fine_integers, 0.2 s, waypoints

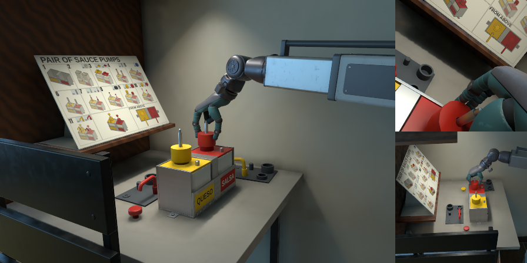R 742 -247 173, 1 3 -100, 97 -25 0, 46, tips 15 16 122, 24 76 123, 7 77 123, -8 29 64, -17 31 57. Base. Camera 385 603 388, 40 -89 -22, -91 -41 -3
74218,-24712,17292,-24658,-19180,-449,4574,1493,1574,12198,2401,7589,12290,667,7707,12285,-758,2856,6420,-1693,3087,5672,0,0,0

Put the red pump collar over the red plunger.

74180,-24697,17229,-28241,-13704,-458,3096,1849,4182,11493,2167,5787,11984,624,6418,11949,-781,2885,6293,-1633,3037,5823,8,-1,0
